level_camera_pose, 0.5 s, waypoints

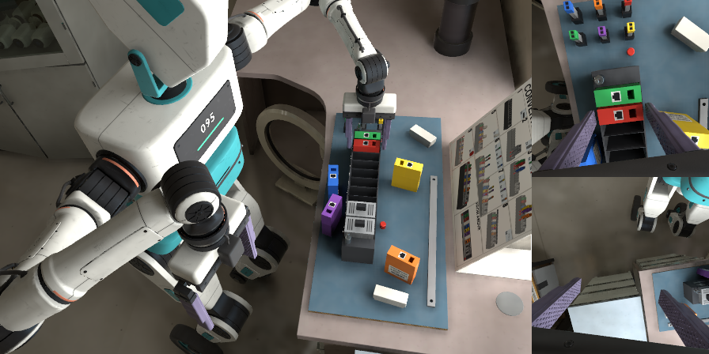R -146 725 352, 0 100 0, 48 0 88, 128. L 160 1026 899, 0 100 0, 99 0 -17, 82. Base. Camera 1138, -9 78 62, 99 11 0
R464681338500600500548500588128 L540756475500600500599500483082 B500500500

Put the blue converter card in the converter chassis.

R463681338 L531746466500600500591500542085
